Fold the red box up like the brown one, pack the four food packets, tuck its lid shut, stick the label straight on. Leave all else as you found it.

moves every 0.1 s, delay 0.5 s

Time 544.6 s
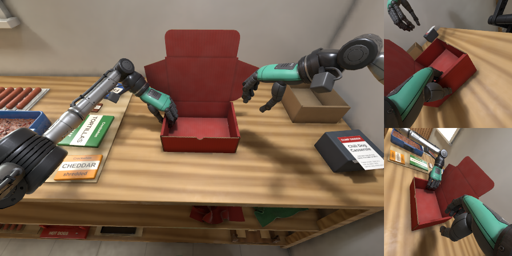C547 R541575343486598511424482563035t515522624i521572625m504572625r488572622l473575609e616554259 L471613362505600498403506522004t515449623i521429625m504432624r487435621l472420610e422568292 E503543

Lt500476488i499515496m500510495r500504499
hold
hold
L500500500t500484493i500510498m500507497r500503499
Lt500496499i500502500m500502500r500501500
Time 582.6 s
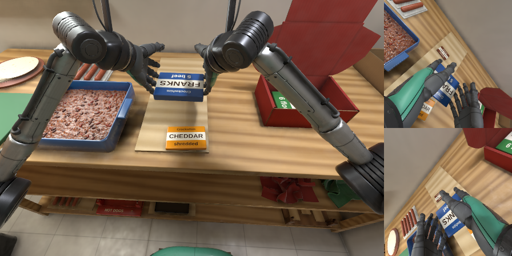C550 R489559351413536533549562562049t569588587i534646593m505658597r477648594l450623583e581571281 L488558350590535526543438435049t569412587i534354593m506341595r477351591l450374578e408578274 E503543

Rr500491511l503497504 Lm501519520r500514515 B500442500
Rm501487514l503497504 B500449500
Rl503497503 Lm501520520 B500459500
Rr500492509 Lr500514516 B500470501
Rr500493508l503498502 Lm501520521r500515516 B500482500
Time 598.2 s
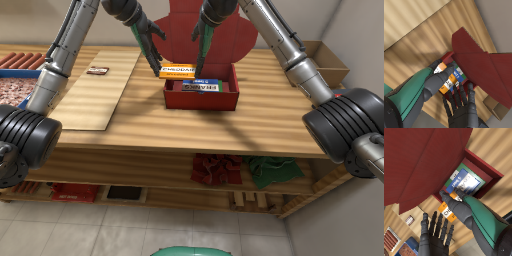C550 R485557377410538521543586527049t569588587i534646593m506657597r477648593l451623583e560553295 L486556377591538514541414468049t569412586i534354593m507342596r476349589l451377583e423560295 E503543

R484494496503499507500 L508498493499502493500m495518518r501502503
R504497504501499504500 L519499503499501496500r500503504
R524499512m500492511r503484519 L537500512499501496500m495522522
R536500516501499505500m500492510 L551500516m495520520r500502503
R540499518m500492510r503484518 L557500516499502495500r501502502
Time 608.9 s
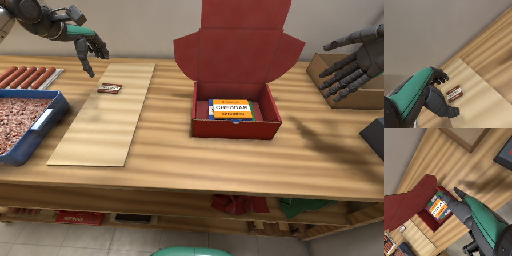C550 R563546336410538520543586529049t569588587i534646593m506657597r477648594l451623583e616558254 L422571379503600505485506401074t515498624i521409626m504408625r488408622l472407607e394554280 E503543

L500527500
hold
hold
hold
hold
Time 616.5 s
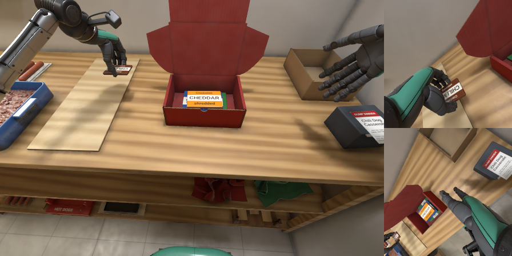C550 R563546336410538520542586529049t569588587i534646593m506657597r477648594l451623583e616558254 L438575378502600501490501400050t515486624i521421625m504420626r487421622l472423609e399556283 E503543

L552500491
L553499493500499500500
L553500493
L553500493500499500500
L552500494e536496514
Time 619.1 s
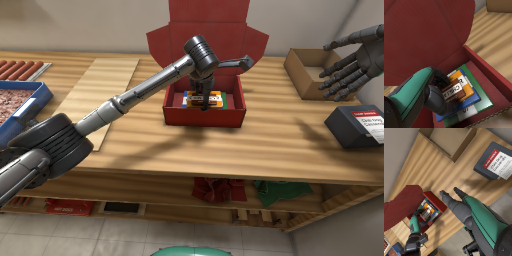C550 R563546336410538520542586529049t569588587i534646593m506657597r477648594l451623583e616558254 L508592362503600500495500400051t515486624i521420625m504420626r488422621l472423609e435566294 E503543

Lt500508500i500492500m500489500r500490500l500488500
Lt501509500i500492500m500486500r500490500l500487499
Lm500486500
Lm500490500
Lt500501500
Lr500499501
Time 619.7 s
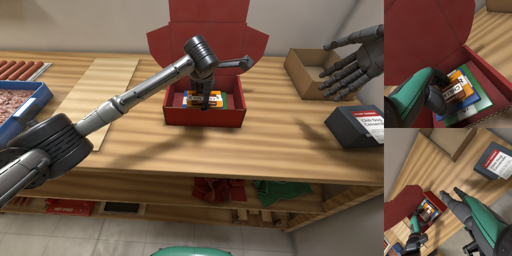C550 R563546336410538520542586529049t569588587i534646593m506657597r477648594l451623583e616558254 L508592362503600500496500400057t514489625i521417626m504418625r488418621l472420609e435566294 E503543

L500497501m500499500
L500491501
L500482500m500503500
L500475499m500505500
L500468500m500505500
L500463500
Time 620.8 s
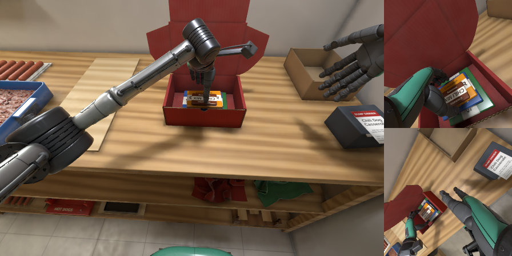C550 R563546336410538520542586529049t569588587i534646593m506657597r477648594l451623583e616558254 L508582362503600500496500400074t515498625i521410626m504408625r488408622l472408608e436561297 E503543

E498492
E492472
E486448
E483436
E486447
hold
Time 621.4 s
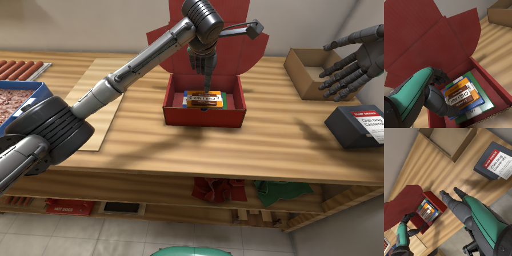C550 R563546336410538520542586529049t569588587i534646593m506657597r477648594l451623583e616558254 L508575362503600500496500400073t515498625i521410626m504409625r488408622l472408608e437559298 E503543

hold
hold
hold
hold
hold
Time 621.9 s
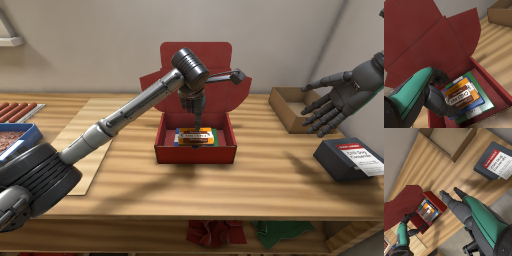C538 R557550337409538515541586531049t569588587i534646593m506657597r477648594l451623583e614562258 L501580360503600500501500400073t515498625i521410626m504409625r488408622l472408608e433563292 E499530

hold
Rt500501499i499500500
Rt497505496i497499501m500499501
Rt496510491i495499502m499499502r502500501l502501500
Rt493511491i494498503m499498503r504499501l505500501
Rt491510493m499497503r504499501l507500501
Rt491507496m499499501r503498503l507500501
Rt493504498i499499500l505500501
Rt496502499i499500500m500499500
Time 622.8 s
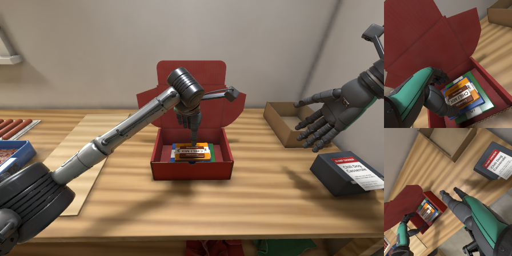C535 R556551337409538514540586532046t567590585i533645594m506657598r477648594l451623583e614563259 L499581360503600500502500400073t515498625i521410626m504409625r488408622l472408608e432564290 E499527

Rt498501499m500499501r501500500 Lm500501500l500501500
R499502500504494496500r500501498 L498491502500500499500t500494500i500506500m500507500r500506500l500506501
R497505501511486490500r500501498 L495480504501500497500t500489500i500511500m500512500r500511500l500512501
R496507502515480486500r500499501 L493471506501500495500t500489500i500511500m500512500r500511500l500514501e494488503
R495508502516479485500 L492469506501500494500t500490500i500511500m500511500r500511500l500505500
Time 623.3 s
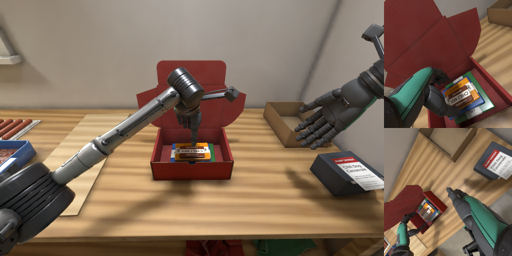C535 R556551337409538514540586532031t556603575i527643597m504655600r482646597l460623585e614563259 L499581360503600500502500400073t515498625i521410626m504409625r488408622l472408608e432564290 E499527

R495508502516479485500 L492470507501500494500t500491500i500505500m500505500r500505500l500504500
R495508501516479485500 L492470506501500494500t500498500i500505500m500504500r500505500
R495507501516479485500 L492470506501500494500t500497500
R494507501516479485500 L493469506501500494500t500498499i500503499
R494508501517479485500 L493470507501500495500t500500499i500501500
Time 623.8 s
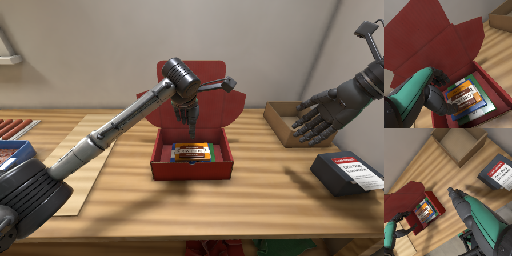C535 R555554338413549503543574552030t555604575i527644597m504654601r482646596l460623585e613563260 L497573362507600501502501400052t515488625i521420626m504421625r488419622l472421610e431561292 E499527

R494508501517479485500 L493470507501500495500t500499500i500499500
R494509500516479485500 L492470506501500494500i500499500
R494509499515479485500 L492470506501500494500
R492509499515479485500 L492470506501500494500t500499500
R492510498515479485500 L493471506501500495500
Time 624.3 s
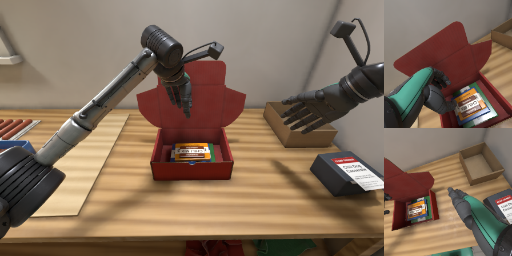C535 R553559338430571490533544584030t555604575i527644597m504654602r482645598l460623585e614563260 L494558365518598503503502400039t515481624i521427625m504426625r488425622l472423609e430555293 E499527

R491510498515478485500 L493471506501500495500
R491511498515478485500 L493470507501500494500
R491511498514478485500 L493470507501500494500
R490512496514478484500 L493470508501500494500e501481502
R485515494511477484500 L494472510501500495500e501480501
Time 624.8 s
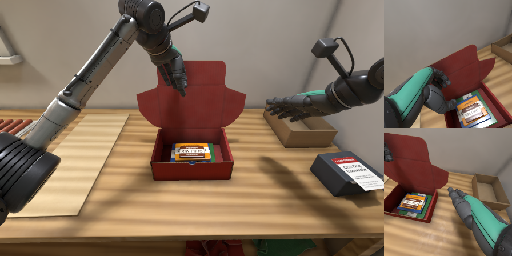C535 R550564338455589491506513599030t555604575i527644597m504654602r482645598l460623585e614564259 L490543368527596504503503400039t515481624i521426625m504426625r488425622l472423609e430549294 E499527

R478520491506476483500 L495473512501500495500
R470524489499479484500 L499481518501500495500
R463527486491484485500 L503491525
R458529485485488486500 L507501529
R456529484481490486500 L509506528
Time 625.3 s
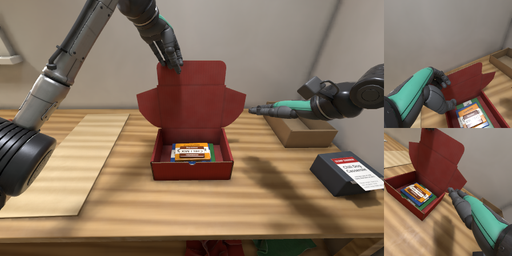C535 R547570337482598503468491594030t555604575i527644597m504654602r482645598l460623585e615564257 L487528372537593505503504400039t515480624i521426625m504426625r488425622l472423609e431540295 E499527

R468521487486493490500 L507506520
R485509493493497496500 L503503509
R498501497
hold
hold
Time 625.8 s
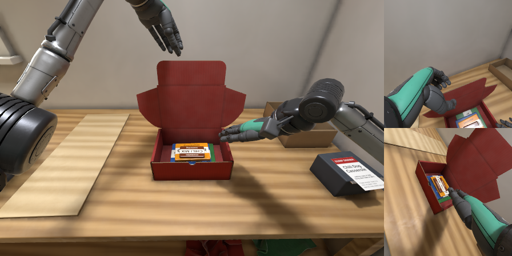C535 R533582331506600494442509581030t555604575i527644597m504654602r482645598l460623585e605568269 L488522382542591505502505400039t515480624i521426625m504426625r488425622l472423609e437533296 E499527

hold
hold
R499500502
hold
R500500501
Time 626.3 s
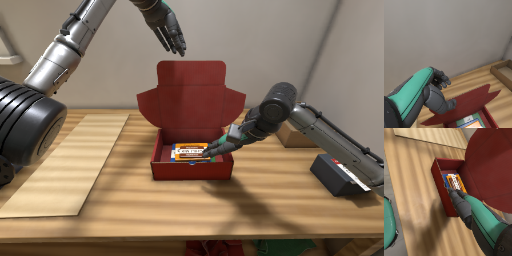C535 R525588327515597481438524575030t555604575i527644597m504654602r482645598l460623585e597570276 L490523387542591506503505400039t515480624i521426625m504426625r488425622l472423609e441530296 E499527

hold
hold
R499511499 L500511498501501499500
R499522498 L501521496502501499500
R498529498500501499500 L500529495502501499500
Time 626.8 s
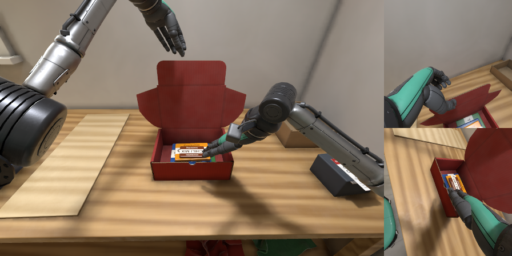C535 R525588327515597481438524575030t555604575i527644597m504654602r482645598l460623585e597570276 L490523387541591506503505400039t515480624i521426625m504426625r488425622l472423609e441530296 E499527

R499526499 L500526495502501500500
R499517499 L500517496
R500506499 L501506498
hold
hold
Ri501499501
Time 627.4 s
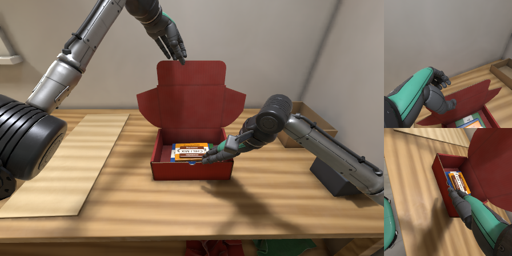C535 R524596327516597481439524575030t555604575i527644597m504654602r482645598l460623585e598573273 L490532385542590508502508400039t515480624i521426625m504426625r488425622l472423609e436541296 E499527

Lt500495500i500504500m500504500r500506500l500504500
Ri502498502
Li500504500m500504500r500506500l500504500
Lt500496500i500504500m500504500r500506500l501505500
Lt500496500i500504500m500504500r500506500l501505500
Lt500496500i500504500m500504500r500506500l500505500
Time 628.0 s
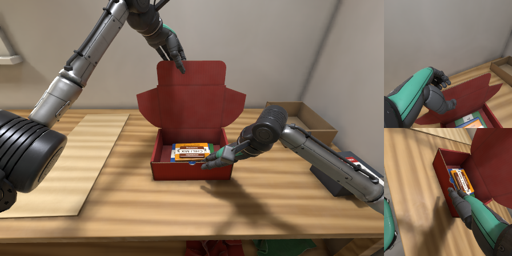C535 R524599327515597481439524576031t555604575i526644596m504654602r482645598l460623585e598574272 L490535385542590508501508400039t515480624i521426625m504426625r488425622l472423609e435542296 E499527

Lt500496500i500504500m500504500r500506499l500505500
Lt500496500i500504500m500504500r500506500l500505500
Ri501498502 Lt500496500i500504500m500504500r500506500l500506500
Lt500496500i500504500m500505500r500505500l500506500
Lt500496500i500504500m500505500r500506500l500506500
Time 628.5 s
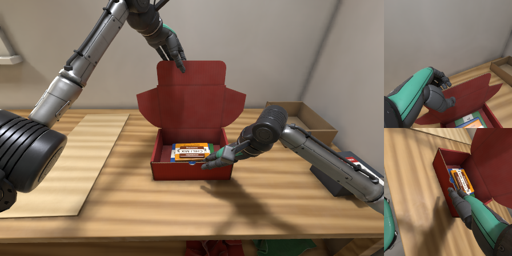C535 R524599327515597481439524576030t555604575i527644596m504654602r482645598l460623585e598574272 L490535385542590508501508400025t515473624i521433625m504433625r488436622l473431610e435542296 E499527

Ri501499502 Lt500496500i500504500m500505500r500506500l500506500
Ri501499502 Lt499495500i500504500m500505500l500506500
Ri501499501 Lt499495500i500504500m500505500l500505500
Lt500495500i500505500m500505500
Lt500500499i500505500m500505500
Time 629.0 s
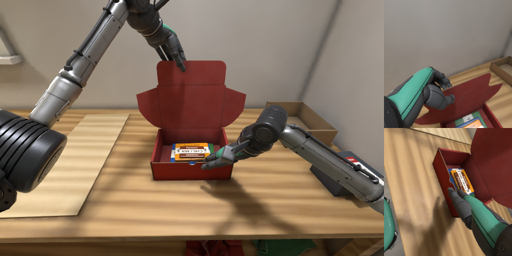C535 R524599327515597481439524576030t555604575i527643597m504654602r482645598l460623585e598574272 L490535385542590508501508400015t515468624i521438625m504439625r488443622l472439610e435542296 E499527

Lt500501500i500505500
Lt501492498i500502499m500501499r500502499l500503500
Lt502478492i499507496m500503497r500503498
Lt504467485i499512493m500505496r500504498
Ri501499502 Lt504467484i499515493m501508496r501505498l501502499
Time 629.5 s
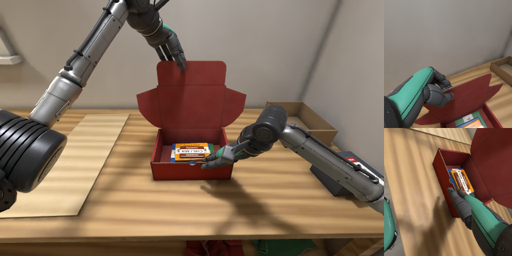C535 R524599327515597481439524576030t555604575i527643597m504654602r482645598l460623585e598574272 L490535385542590508501508400001t515462625i521445625m504447625r488448622l472447610e435542296 E499527

Lt504469485
Ri501499501 Lr501506497
Ri501499501
hold
hold
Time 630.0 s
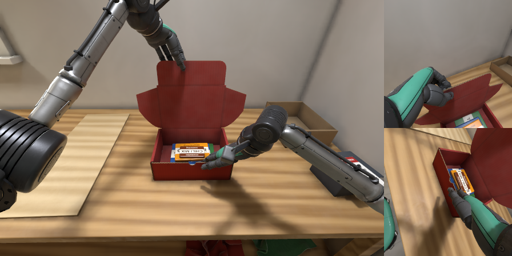C535 R524599327515597481439524576030t555604575i527643597m504654602r482645598l460623585e598574272 L490535385542590508501508400000t515460624i520447624m504448625r487449622l471449610e435542296 E499527

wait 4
L500499499504499499500
Ri501498502 L500500497511499499500
L500500496517499500500
L500500495519500500500
L500500495519500500500
L500501496519499500500
Ri501500501 L500501496519499500500t502471485i498517492l502502499e483522489
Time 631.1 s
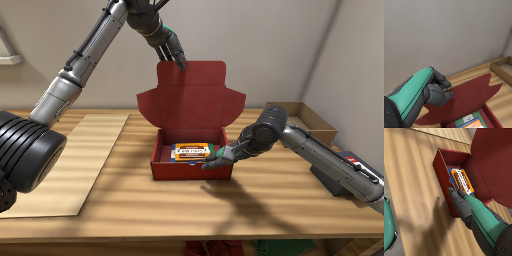C535 R524599327515597481439524576030t555604575i527644596m504654602r482645598l460623585e598574272 L490535385543590511501512401000t515460624i521447625m505448625r487449622l472449610e433546295 E499527

L500501496519500500500
Ri501499501 L500501495519500500500
Ri501499501 L500502495519499500500
Ri501498502 L500503494519499500500
L500504493518499500500t502471486i502519491
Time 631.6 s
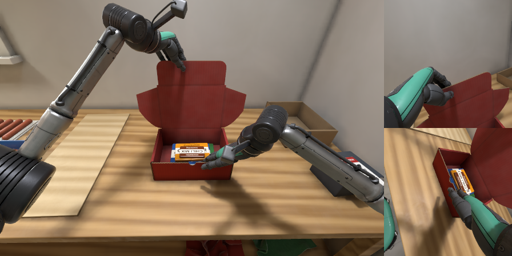C535 R524599327515597481439524576030t555604575i527643597m504654602r482645598l460623585e598574272 L490535384542582540501543410000t516459624i521446625m505448625r487450621l472449610e424559290 E499527

L500507490515499499500
L501509486512499499500
Ri501500499 L502513484509499500500t499471486r501503499l499502499
L502517485507499500500
Ri501500498 L502521488505499500500
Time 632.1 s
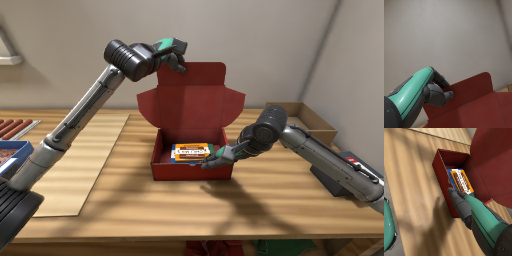C535 R524599327515597482439524576030t555604575i527643597m504654602r482645598l460623585e598574272 L490536382542565563500569428000t516459624i517445625m505448625r487451621l472449609e419570284 E499527

Ri500500498 L502526492503499500500t498473487m500509495r501505498
Ri500500497 L502525496501499500500
Ri501501497 Li496516492r501507497l501503499
Ri501501496 Lt500470485i496513494m500509495r501508496
Ri501500497 L501507503498500499500
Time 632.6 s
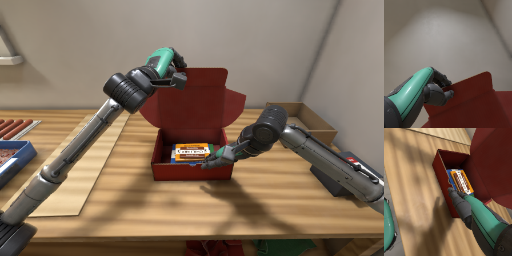C535 R524599327515597482439524576030t555604575i527643598m504654602r482645598l460623585e598574273 L490539375542552574501582442000t518458623i524445626m505448625r488450622l473448609e416581277 E499527

Ri500499501
Ri499499503
Lt501477490i501510496m501507497r502507497l502502499
Ri499499502 L500511503498499499500t500492497i501503499m500502499r501502499l501501500
L500516502499499499500t500501500i500499500m500499500r500499500l500499500
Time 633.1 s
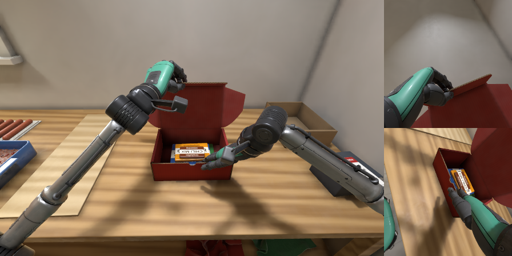C535 R524599327515597481439524576030t555604575i527644595m504654602r482645598l460623585e598574273 L490544372541550576500584445000t515461624i522449624m504448625r487448622l472449609e416585273 E499527

Ri500499502 L500519501t500501500m500499500l500499500
Ri500499502 L500519501500500499500t500501500i499498500m500498500r500499500l500498500e501509492
L501518502t500501500i499497500m500498500r500499500l500498500e501508493
Ri501499501 L501519504500500499500t500503499i500494500m500494499r500497499l499492500e503508493
L501519505t501504499i501492501m500493499r501497498l500489499
